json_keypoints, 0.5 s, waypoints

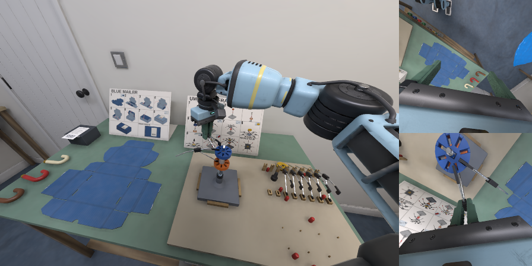R 584 -133 1048, 0 0 -100, -39 92 0, 8. L 370 467 1291, 0 0 -100, 0 100 0, 110. Base. Head -12 36. Camera 187 -18 1356, 79 -17 -59, -21 -98 0
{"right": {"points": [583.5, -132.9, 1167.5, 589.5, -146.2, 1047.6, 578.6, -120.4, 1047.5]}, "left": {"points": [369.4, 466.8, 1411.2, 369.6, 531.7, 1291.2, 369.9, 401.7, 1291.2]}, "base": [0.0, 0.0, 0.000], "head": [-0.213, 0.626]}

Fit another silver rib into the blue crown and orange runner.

{"right": {"points": [580.9, -133.3, 1157.8, 584.4, -142.7, 1037.8, 576.5, -124.3, 1037.8]}, "left": {"points": [369.4, 466.6, 1411.2, 369.6, 531.6, 1291.2, 369.8, 401.6, 1291.3]}}
